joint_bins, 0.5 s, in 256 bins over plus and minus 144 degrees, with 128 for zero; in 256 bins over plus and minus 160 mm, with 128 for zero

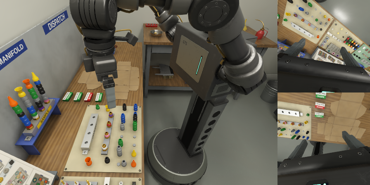R joints 142 20 -136 81 -77 50 136, 556 -291 394, 0 0 -100, 0 -100 0, 110. L joints 139 2 -147 57 -83 68 122, 592 224 442, 0 0 -100, 0 100 0, 110. Torso joints 754. Base. Camera 630 574 726, -28 -71 -65, -94 34 2

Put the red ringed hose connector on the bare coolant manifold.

128 128 128 128 128 128 128 255 128 128 128 128 128 128 128 255 128 153 125 116
